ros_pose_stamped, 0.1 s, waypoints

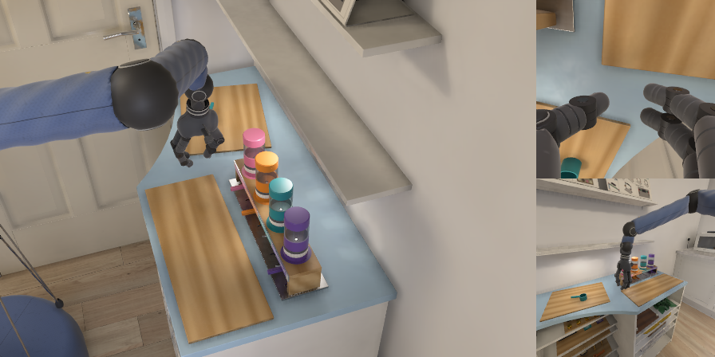R 737 -121 77, -2 20 -98, -100 3 3, 36, tips 0 -30 176, 15 29 178, -15 28 178. Camera 363 -1403 1152, 31 68 -66, 90 -43 -1
pose: {position: {x: 0.7373, y: -0.1205, z: 0.0766}, orientation: {x: -0.693, y: 0.713, z: 0.081, w: 0.063}}
gripper: {position: 0.0358}
thumb: {thumb_x: 0.0000, thumb_y: -0.0298, thumb_z: 0.1764}
index: {index_x: 0.0152, index_y: 0.0287, index_z: 0.1778}
middle: {middle_x: -0.0152, middle_y: 0.0283, middle_z: 0.1783}

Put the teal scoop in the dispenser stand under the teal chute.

pose: {position: {x: 0.7433, y: -0.0906, z: 0.0790}, orientation: {x: -0.789, y: 0.605, z: 0.090, w: 0.051}}
gripper: {position: 0.0350}
thumb: {thumb_x: 0.0000, thumb_y: -0.0296, thumb_z: 0.1763}
index: {index_x: 0.0152, index_y: 0.0280, index_z: 0.1777}
middle: {middle_x: -0.0152, middle_y: 0.0280, middle_z: 0.1783}
